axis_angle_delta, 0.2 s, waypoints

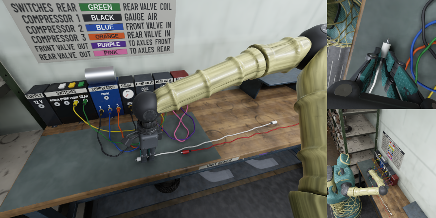R 442 38 31, -2 8 -100, 97 24 0, 13. Head -4 39. Camera 137 -6 499, 78 -5 -62, -7 -100 0

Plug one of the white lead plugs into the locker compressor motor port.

position: 0.3 0.2 4.4; rotation: 0.01 0.00 -1.00 3.0; gripper: 0.0
